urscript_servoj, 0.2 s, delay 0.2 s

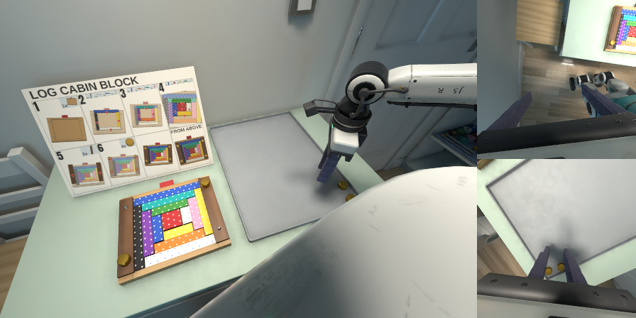R joints 51 100 -64 125 -92 76 -10, 296 -436 79, 0 0 -100, 60 -80 0, 35. L joints 33 120 -10 124 126 -96 25, 260 402 307, 0 0 -100, 0 -100 0, 128. Torso joints 356. Base. Head -34 48. Camera 135 -44 524, 55 -38 -74, -56 -83 0
servoj([0.8820, 1.7486, -1.1099, 2.1877, -1.6098, 1.3257, -0.1724]) # right
rq_move(185) # right
servoj([0.5805, 2.0974, -0.1673, 2.1628, 2.1984, -1.6833, 0.4311]) # left
rq_move(0) # left
set_torso([0.356])
set_base([0.000, 0.000, 0.0000])
set_head([-0.5995, 0.8370])

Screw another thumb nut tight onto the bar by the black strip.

servoj([0.9208, 1.8617, -1.2079, 2.1611, -1.5756, 1.2524, -0.6223]) # right
servoj([0.5814, 2.0968, -0.1692, 2.1642, 2.1971, -1.6823, 0.4316]) # left
set_base([0.000, 0.000, 0.0001])
set_head([-0.5979, 0.8371])
